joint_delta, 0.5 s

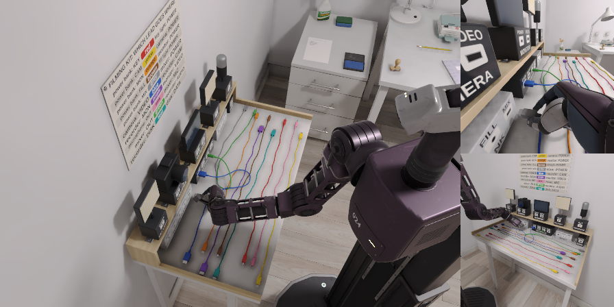R joints 4 10 18 71 -46 -72 146, 368 -470 827, 45 -47 -76, -74 -68 -1, 4, tips 13 28 104, 13 52 105, 6 37 57, -8 34 51, -16 31 48. Torso joints 823. Base. Camera 555 289 2048, -22 -58 -78, -93 36 0

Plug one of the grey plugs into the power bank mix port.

R528512478425450526551496t501509497i501492497m500500501r500500500l500500500 B500500500
